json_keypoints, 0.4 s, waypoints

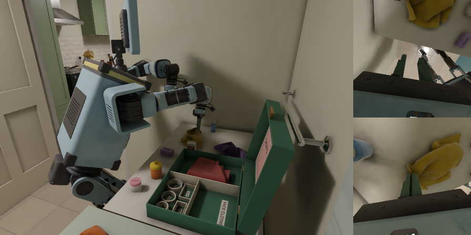R 565 -94 851, -26 -16 -95, -79 -54 30, 2. L 432 10 1014, 0 0 -100, -82 -58 0, 30. Base. Camera -237 -1012 1389, 53 77 -36, 82 -57 0
{"right": {"points": [595.5, -74.9, 965.6, 573.6, -88.2, 847.8, 556.0, -100.2, 854.6]}, "left": {"points": [431.1, 9.7, 1134.2, 411.3, -4.7, 1014.1, 451.8, 24.0, 1014.2]}, "base": [0.0, 0.0, 0.000]}

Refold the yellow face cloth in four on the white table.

{"right": {"points": [614.1, -60.6, 941.8, 588.1, -77.3, 825.4, 572.5, -87.9, 832.1]}, "left": {"points": [431.1, 9.9, 1134.1, 411.3, -4.6, 1014.1, 451.8, 24.1, 1014.2]}}
